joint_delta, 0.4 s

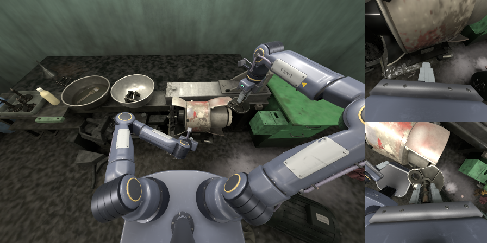R joints 39 28 55 83 138 -87 -14, 481 -300 405, 0 0 -100, 54 -84 1, 24. L joints 18 96 52 126 27 -83 94, 393 -58 121, 60 -28 -74, -42 -91 0, 0. Torso joints 412. Base. Head 0 56. Camera 45 -1 849, 56 0 -83, 0 -100 0

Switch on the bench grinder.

R499498501497500496500476 L365582529328515516494500 B500500500
